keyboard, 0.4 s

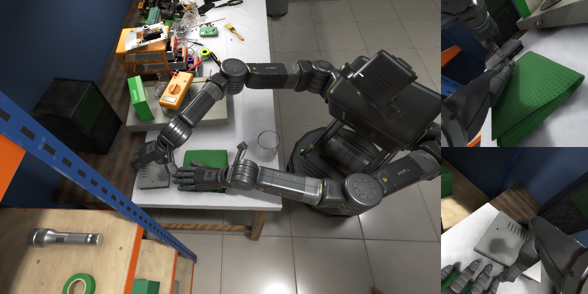R -283 767 375, -6 100 -1, -100 -6 -6, 96, tips 15 -21 118, 21 114 120, 4 114 121, -13 115 117, -28 111 97. L -113 804 335, -19 98 8, 96 21 -21, 30, tips 56 -104 75, 27 -144 96, 4 -153 102, -18 -145 98, -39 -121 88. Camera 1530, -6 86 51, 100 7 0

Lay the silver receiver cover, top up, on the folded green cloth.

R> thumb 0 0 -1 index 0 -1 0 middle 0 -15 2 ring 0 -11 3 little 1 -11 7 L> x1 little -1 0 0
